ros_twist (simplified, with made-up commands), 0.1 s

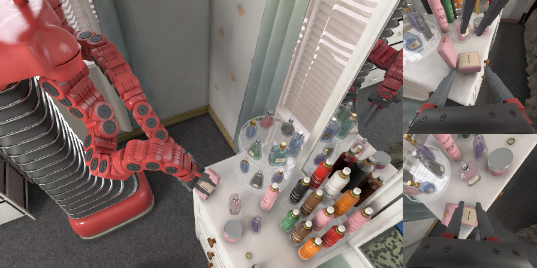R 420 -613 855, 45 -23 -86, -84 -45 -32, 28. L 405 -534 795, 30 -78 -56, -93 -36 0, 70. Camera 193 -988 1726, 29 55 -78, 88 -47 -1

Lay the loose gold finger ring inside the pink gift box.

right_twist: {linear: {x: -0.048, y: -0.209, z: -0.006}, angular: {x: -0.41, y: -0.04, z: 0.31}}
right_gripper: {position: 0.028}
left_twist: {linear: {x: 0.166, y: 0.090, z: 0.046}, angular: {x: -0.08, y: 0.03, z: 0.15}}
left_gripper: {position: 0.070}
